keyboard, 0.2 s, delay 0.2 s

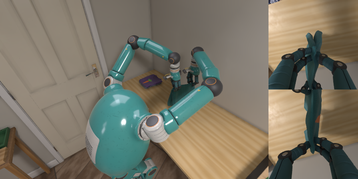R 341 612 835, -3 100 -1, -26 0 97, 3, tips 0 -14 145, 12 6 146, -12 6 146. L 217 612 803, 9 100 3, -25 -1 97, 2, tips 0 11 145, 12 -10 146, -12 -6 147. Base. Camera 1654, -7 59 80, 99 12 0

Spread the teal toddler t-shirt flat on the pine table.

R> x3 L> x2 B 5 33 0.0
